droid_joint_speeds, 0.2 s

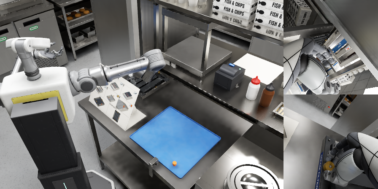R joints -2 100 -49 103 -35 2 122, 436 -542 921, 0 0 -100, 98 20 0, 18, tips 16 34 134, 26 68 135, 6 69 135, -11 47 60. L joints 47 17 -14 80 111 -69 119, 700 -58 1210, -7 -78 63, 2 63 78, 50, tips 13 -17 134, 26 -84 135, 7 -84 135, -11 -44 71. Torso joints 823. Base. Camera -1048 -313 2113, 75 -15 -65, -23 -97 -5

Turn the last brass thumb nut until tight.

[0.10, 0.04, -0.14, 0.05, -0.03, -0.10, 0.13, 0.97, -0.003, 0.001, 0.000, -0.002, 0.005, 0.000, 0.000, 0.000, 0.000, 0.000, 0.000, 0.000, -0.01, 0.00, 0.00, 0.02, 0.00, 0.01, 0.01, 0.52, 0.000, 0.000, 0.000, 0.000, 0.000, 0.000, 0.000, 0.000, 0.000, 0.000, 0.000, 0.000, 0.000, 0.000, 0.000, 0.00]
